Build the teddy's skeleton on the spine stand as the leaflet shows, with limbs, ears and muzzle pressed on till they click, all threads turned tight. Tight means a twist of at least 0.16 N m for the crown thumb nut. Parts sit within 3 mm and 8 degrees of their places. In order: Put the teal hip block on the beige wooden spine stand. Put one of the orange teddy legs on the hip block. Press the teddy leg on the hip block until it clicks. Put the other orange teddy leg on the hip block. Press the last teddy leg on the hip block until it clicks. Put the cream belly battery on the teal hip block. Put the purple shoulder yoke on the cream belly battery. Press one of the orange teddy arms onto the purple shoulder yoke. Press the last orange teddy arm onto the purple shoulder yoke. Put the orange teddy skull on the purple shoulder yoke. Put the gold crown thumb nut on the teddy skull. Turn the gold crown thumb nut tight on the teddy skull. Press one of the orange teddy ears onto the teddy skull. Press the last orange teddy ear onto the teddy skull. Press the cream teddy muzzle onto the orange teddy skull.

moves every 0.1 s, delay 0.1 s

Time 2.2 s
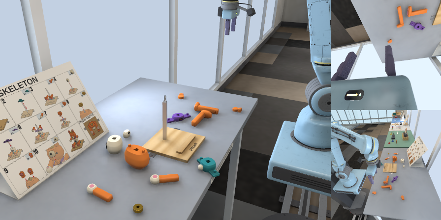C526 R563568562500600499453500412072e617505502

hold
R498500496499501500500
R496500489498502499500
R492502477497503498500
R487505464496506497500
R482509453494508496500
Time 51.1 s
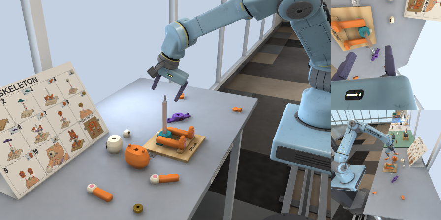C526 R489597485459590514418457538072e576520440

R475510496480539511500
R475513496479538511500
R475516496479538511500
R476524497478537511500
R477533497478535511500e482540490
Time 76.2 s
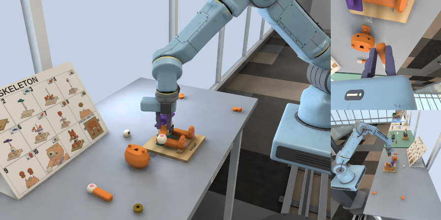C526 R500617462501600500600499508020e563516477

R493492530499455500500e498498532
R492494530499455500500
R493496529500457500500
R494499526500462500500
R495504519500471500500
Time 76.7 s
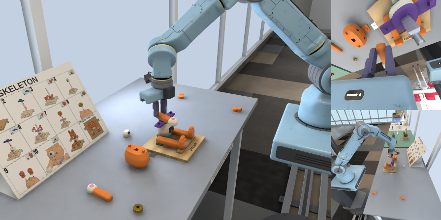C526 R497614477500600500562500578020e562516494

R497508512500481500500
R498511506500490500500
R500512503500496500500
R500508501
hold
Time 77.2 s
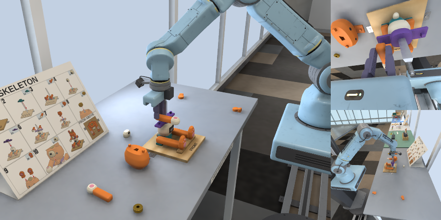C526 R496619481500600500546500589020e560519497

hold
hold
R499503499
R499505499
R499506500
R500505500
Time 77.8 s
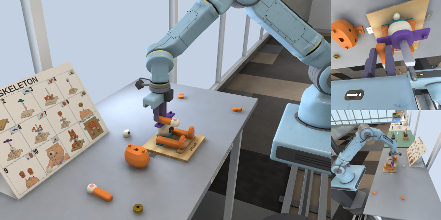C526 R495620481500600500547500588020e559520497

R500505500
R500505500
R500503500
hold
hold
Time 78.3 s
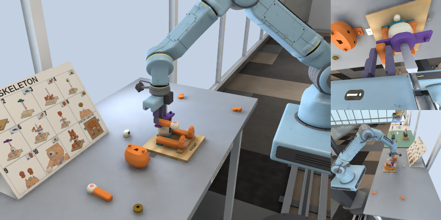C526 R495622481500600500547500588020e558521497

R500503500499501500500
R500507500500501499500
R500509500502501498500
R500512499503501498500
R500511499502500499500
hold
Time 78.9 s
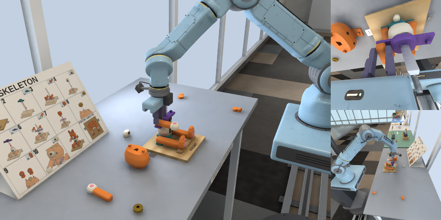C526 R495623481501600502548498588020e557522496

R500507500499500500500
R500503500498500500500
R500500500497500501500
R500497500497501501500
R501496500498501501500
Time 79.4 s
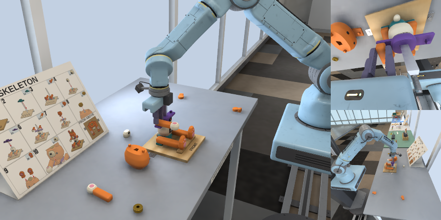C526 R495623481500600499548501588020e558521498

hold
hold
hold
R501501499500499500500
R501503500500498500510
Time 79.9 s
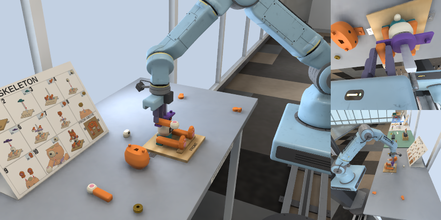C526 R495622481499600498548502588020e558520498

R500503500500499499508
R500501500
hold
hold
hold
R500496501
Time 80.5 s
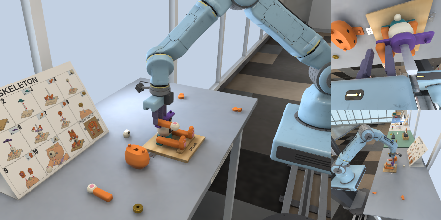C526 R496623481500600498546502589028e558521498

R501491502
R501484502
R500480498500500501500
R496484489502501503500
R492491479504501505509
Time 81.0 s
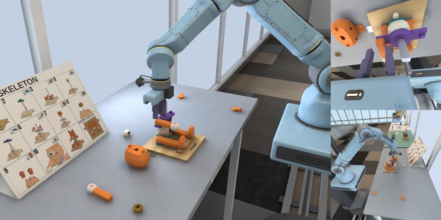C526 R495615481499600498547502588028e561517497

R487499465506502507500
R483503454507502510500
R481507447508502513500e497509445
R480511444509503514500
R480514443509503514500
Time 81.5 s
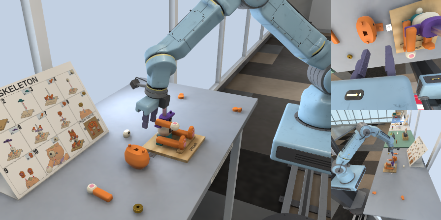C526 R487616458482598511550499586037e559521473

R479516444509502514500
R480518444509502514500
R481520445508502514500
R481522446508502514500
R482522450508502513500
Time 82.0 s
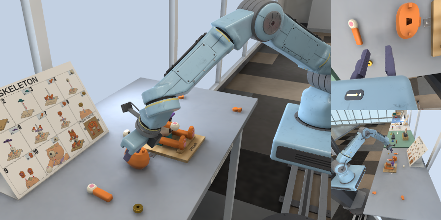C526 R476626429460587528555498584037e559541442

R485522460506502511500
R487520472504501508500
R489517485503500505500
R491514496501500503500
R495508500
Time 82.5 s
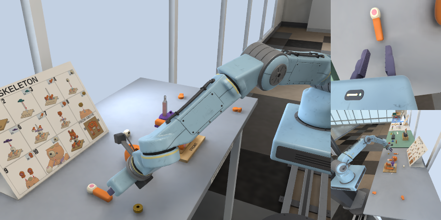C526 R469636413448577537557499582037e558561430

hold
hold
hold
R496504503
R492509505
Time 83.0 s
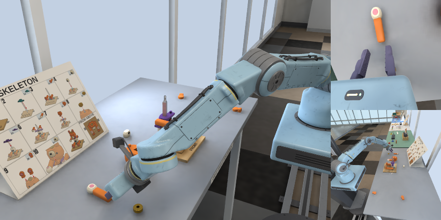C526 R467638413448577536557500582037e558563431

R488516508501500500500
R486519509
R488516506
R492509502
R496503500
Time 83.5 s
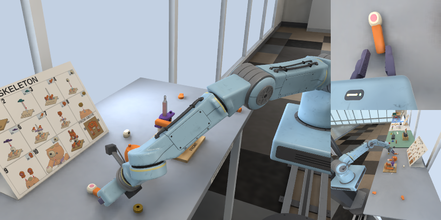C526 R461646416448577537557499582037e554574433

R499501500
hold
R500500500500500500475
R500500500
hold
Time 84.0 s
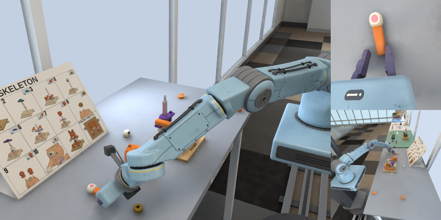C526 R461646417448577537557499582026e553574434

hold
hold
hold
hold
hold
R500493500
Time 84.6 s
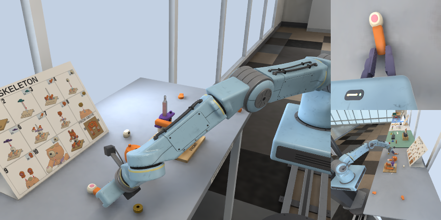C526 R461646416448577537557499582020e554574434

R500485500
R500471500499500500500
R501459501
R501447503498502500500
R502441504497504500500
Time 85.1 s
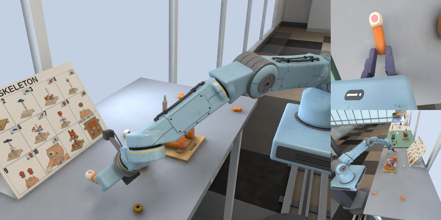C526 R461628417448577536558501582020e555560435

R505440509493508499500
R508443515489513499500
R512450524483521498500
R515463530479528497500
R517475536477533496500
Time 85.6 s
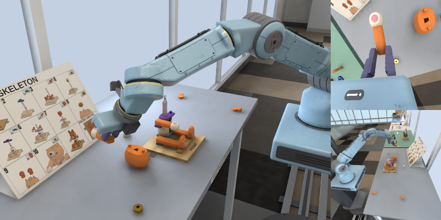C526 R466600427460587530580517557020e559537446

R519486537478536494500
R520491538479539493500
R520493538481540492500
R520493539484541490500
R520493539486542489500e500489523
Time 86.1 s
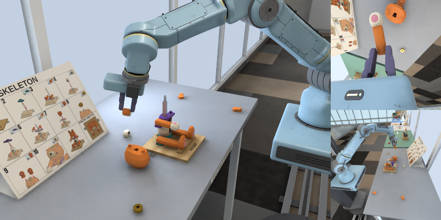C526 R477593447488598514598514483020e560525462

R520493539488542488500
R520492538491542486500
R519492539494542484500
R520492539496542483500
R520491538498541482500
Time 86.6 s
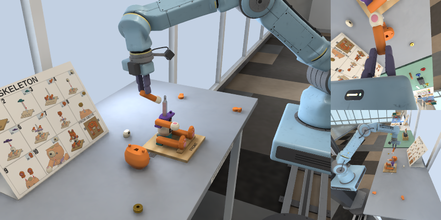C526 R488589467518598496556486418020e559521474

R520492539501541480500
R519494538504539479500
R519497539506538477500
R519509538507536477500
R517525535508532478500
